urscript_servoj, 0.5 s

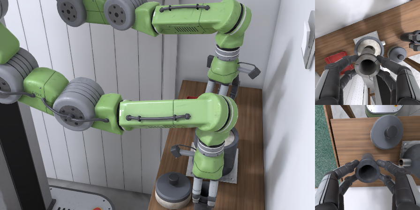R joints 1 17 43 43 134 129 43, 601 -210 111, 0 0 -100, 0 100 0, 38, tips 19 -26 146, 18 28 146, -18 30 146, -18 -29 146. L joints -19 30 58 18 49 -133 138, 611 13 226, 0 0 -100, -34 -94 0, 40, tips 19 27 146, 18 -28 146, -18 -28 146, -18 28 146. Torso joints 742. Base. Camera 611 -856 867, -16 78 -61, 98 20 1
servoj([0.0227, 0.2950, 0.7437, 0.7525, 2.3380, 2.2437, 0.7439]) # right
rq_move(177) # right
set_thumb([0.019, -0.026, 0.146]) # right
set_index([0.018, 0.028, 0.146]) # right
set_middle([-0.018, 0.030, 0.146]) # right
set_ring([-0.018, -0.029, 0.146]) # right
servoj([-0.3363, 0.5208, 1.0095, 0.3139, 0.8557, -2.3252, 2.4137]) # left
rq_move(175) # left
set_thumb([0.019, 0.027, 0.146]) # left
set_index([0.018, -0.028, 0.146]) # left
set_middle([-0.018, -0.028, 0.146]) # left
set_ring([-0.018, 0.028, 0.146]) # left
set_torso([0.742])
set_base([0.000, 0.000, 0.0000])

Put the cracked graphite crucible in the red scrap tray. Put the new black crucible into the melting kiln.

servoj([-0.0840, 0.3238, 0.9402, 0.6737, 2.1456, 2.5149, 0.6588]) # right
rq_move(207) # right
set_thumb([0.019, -0.009, 0.141]) # right
set_index([0.018, 0.004, 0.138]) # right
set_middle([-0.018, 0.004, 0.138]) # right
set_ring([-0.018, -0.004, 0.138]) # right
servoj([-0.1925, 0.3116, 1.2818, 0.3149, 0.9470, -2.4530, 2.3614]) # left
rq_move(205) # left
set_thumb([0.019, 0.009, 0.141]) # left
set_index([0.018, -0.003, 0.138]) # left
set_middle([-0.018, -0.003, 0.138]) # left
set_ring([-0.018, 0.003, 0.138]) # left
set_base([0.000, 0.000, 0.0001])
